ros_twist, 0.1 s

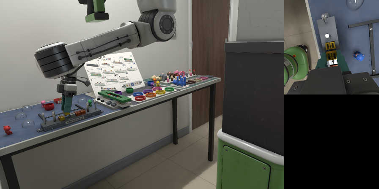R 662 306 869, -3 26 -96, 99 11 0, 29. Base. Camera -297 473 1171, 82 -51 -27, -54 -84 -7

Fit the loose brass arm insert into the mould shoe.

twist: {linear: {x: -0.009, y: 0.004, z: -0.037}, angular: {x: 0.00, y: 0.00, z: 0.00}}
gripper: {position: 0.001}
cmd_vel: {linear: {x: 0.000, y: 0.000}, angular: {z: 0.00}}
